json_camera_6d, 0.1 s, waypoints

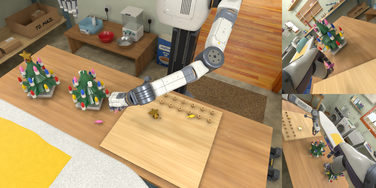R -299 -368 948, 0 67 74, 12 74 -66, 11, tips 15 29 124, 15 66 125, 7 44 75, -10 40 66, -21 39 60. L -108 64 960, -16 59 79, 92 39 -11, 2, tips 15 -35 124, 16 -60 125, 6 -44 65, -10 -42 58, -21 -41 52. Base. Camera 843, 0 -67 -74
{"right": {"position": [-0.299, -0.368, 0.948], "rotation": [0.993, -0.089, 0.081, 0.121, 0.737, -0.665], "gripper": 0.011, "thumb": [0.015, 0.029, 0.124], "index": [0.015, 0.066, 0.125], "middle": [0.007, 0.044, 0.075], "ring": [-0.010, 0.040, 0.066], "little": [-0.021, 0.039, 0.060]}, "left": {"position": [-0.108, 0.064, 0.960], "rotation": [0.370, -0.706, 0.603, 0.915, 0.388, -0.107], "gripper": 0.002, "thumb": [0.015, -0.035, 0.124], "index": [0.016, -0.060, 0.125], "middle": [0.006, -0.044, 0.065], "ring": [-0.010, -0.042, 0.058], "little": [-0.021, -0.041, 0.052]}, "base": [0.000, 0.000, 0.000]}

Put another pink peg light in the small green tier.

{"right": {"position": [-0.298, -0.369, 0.947], "rotation": [0.993, -0.091, 0.079, 0.121, 0.737, -0.665], "gripper": 0.010, "thumb": [0.016, 0.030, 0.124], "index": [0.015, 0.065, 0.125], "middle": [0.006, 0.044, 0.075], "ring": [-0.010, 0.040, 0.065], "little": [-0.021, 0.039, 0.059]}, "left": {"position": [-0.128, 0.022, 0.943], "rotation": [0.216, -0.883, 0.417, 0.952, 0.285, 0.111], "gripper": 0.000, "thumb": [0.016, -0.042, 0.122], "index": [0.017, -0.053, 0.123], "middle": [0.006, -0.045, 0.063], "ring": [-0.010, -0.043, 0.055], "little": [-0.021, -0.042, 0.051]}, "base": [0.000, 0.000, 0.000]}
